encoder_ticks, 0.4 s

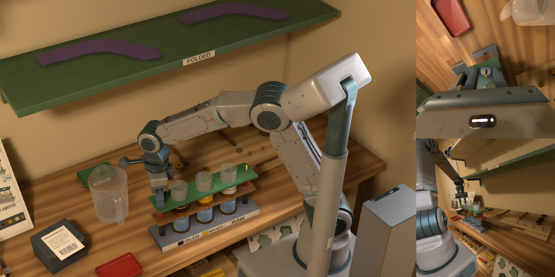R joints -65 21 -23 105 9 57 -32, 387 341 168, 0 0 -100, 94 -34 0, 33. Torso joints 518. Base. Camera -764 872 1328, 68 -41 -60, -53 -85 -1
1308,2281,1783,3238,2155,2695,1682,33,518,0,0,2048

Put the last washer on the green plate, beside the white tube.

1314,2256,1778,3217,2141,2740,1687,33,518,0,0,2048
